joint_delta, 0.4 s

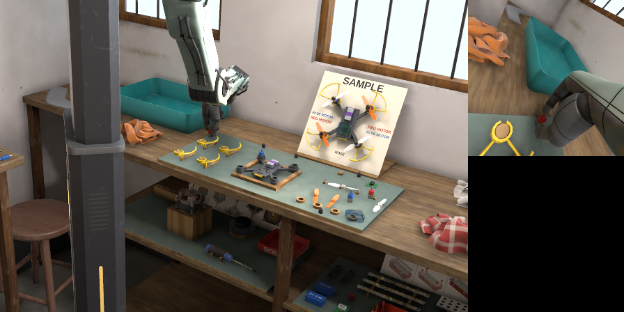R joints -60 32 52 31 -55 -52, 330 637 43, -1 6 -100, -18 98 6, 14, tips 19 33 148, 20 79 150, 8 53 89, -14 48 79. Torso joints 766. Base. Camera -202 -1378 838, 27 88 -40, 96 -27 6

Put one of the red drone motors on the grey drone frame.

R500499502500500500494t500504501i501494500m500500500r500501499 B500500500
